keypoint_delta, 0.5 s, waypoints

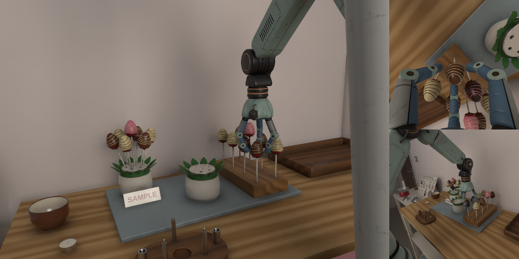R 179 253 848, 0 100 0, -66 0 76, 52, tips 0 -34 147, 29 17 147, -29 17 147. Base. Camera 415, -1 22 98, 100 5 0

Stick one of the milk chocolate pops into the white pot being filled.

R500510500496500504504500496t500506500i495497500m505497500 B499500500
